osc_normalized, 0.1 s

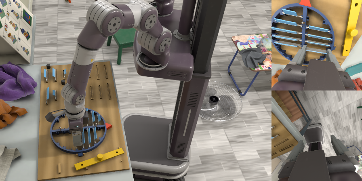R 332 -112 88, 0 0 -100, 0 -100 0, 94. L 308 483 51, 2 1 -100, -30 95 0, 69. Base. Camera 45 1221 1072, 5 -70 -71, -99 -12 5

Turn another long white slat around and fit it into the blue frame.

[0.000, 0.000, 0.000, 0.000, 0.000, 0.000, -1.00, -0.004, 0.006, -0.013, 0.000, 0.000, 0.000, -0.30, 0.000, 0.000, 0.000]
